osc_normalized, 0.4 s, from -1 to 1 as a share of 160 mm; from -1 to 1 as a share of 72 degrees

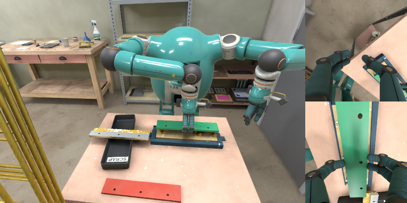R 441 3 61, 0 0 -100, 100 -2 0, 45, tips 0 -32 130, 12 30 131, -12 30 131. L 439 247 107, 0 0 -100, 69 -73 -1, 27, tips 0 23 145, 12 -22 147, -12 -22 147. Base. Camera 980 -70 525, -84 -10 -53, -10 99 -4

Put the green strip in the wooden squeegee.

[-0.224, 0.003, -0.034, 0.006, -0.003, 0.000, 0.52, 0.000, 0.000, 0.000, 0.000, 0.000, 0.000, 0.000, 0.000, 0.000, 0.000, 0.000, 0.000, 0.000, 0.000, 0.000, 0.56, 0.000, 0.000, 0.000, 0.000, 0.000, 0.000, 0.000, 0.000, 0.000, 0.000, 0.000, 0.000]
